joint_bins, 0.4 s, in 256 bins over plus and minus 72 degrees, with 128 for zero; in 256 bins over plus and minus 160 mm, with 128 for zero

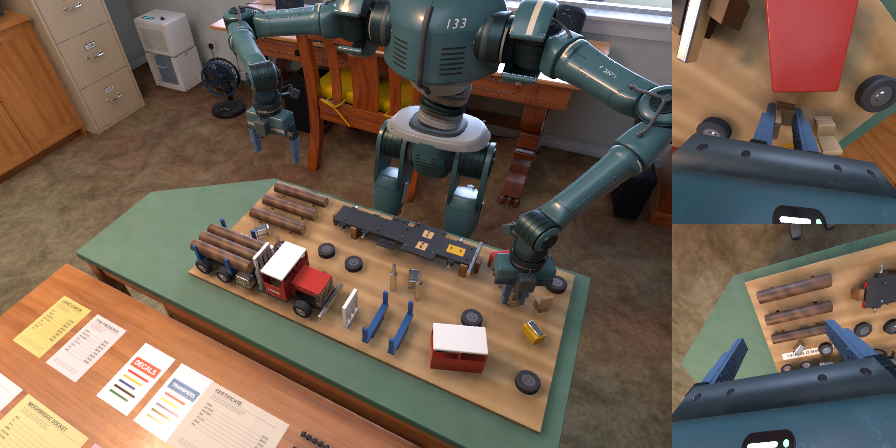R joints 84 71 -88 121 -94 88 -130, 375 -298 188, 0 0 -100, 0 100 0, 110. L joints 84 59 -116 94 -96 59 -120, 440 350 30, 0 0 -100, -39 92 0, 23. Torso joints 496. Base. Camera 1116 342 845, -61 -39 -69, -49 87 -6

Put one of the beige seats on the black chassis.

128 128 128 128 128 128 128 255 139 131 128 139 130 137 128 25 129 128 128 128
